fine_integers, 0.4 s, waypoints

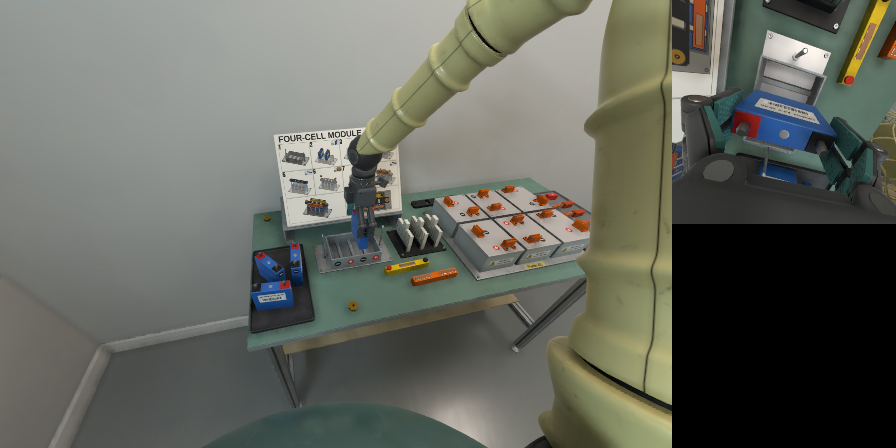R 693 -178 135, 0 -1 -100, -100 -7 0, 100. Base. Camera 133 -14 627, 75 -12 -65, -16 -99 0
69331,-17834,13529,22888,-21432,49,9969,0,0,0

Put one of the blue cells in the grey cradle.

69435,-17867,9970,22791,-21529,36,8791,-6,0,-5
